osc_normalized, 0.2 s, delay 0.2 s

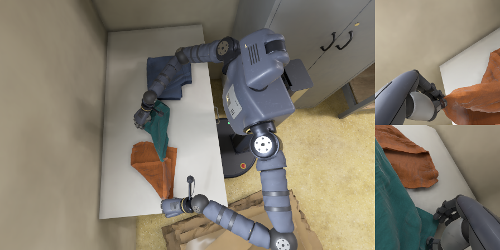R 557 -139 829, -5 -3 -100, 86 51 -6, 35, tips 15 22 124, 21 72 125, 4 72 126, -13 72 122, -28 75 109. L 510 333 961, 23 -7 -97, -97 7 -24, 0, tips 23 -44 123, 23 -56 127, 6 -42 121, -12 -47 122, -28 -49 109. Base. Camera 391 344 2025, -6 -33 -94, -97 24 -2

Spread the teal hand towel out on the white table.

[-0.007, 0.005, -0.023, 0.026, -0.031, 0.001, 0.26, 0.000, 0.000, 0.000, 0.000, 0.000, 0.000, 0.000, 0.000, 0.000, 0.000, 0.000, 0.000, 0.000, 0.000, 0.000, 0.000, 0.000, 0.000, 0.000, 0.000, 0.000, 1.00, 0.000, 0.000, 0.000, 0.000, 0.000, 0.000, 0.000, 0.000, 0.000, 0.000, 0.000, 0.000, 0.000, 0.000, 0.000, 0.000, 0.000, 0.000]
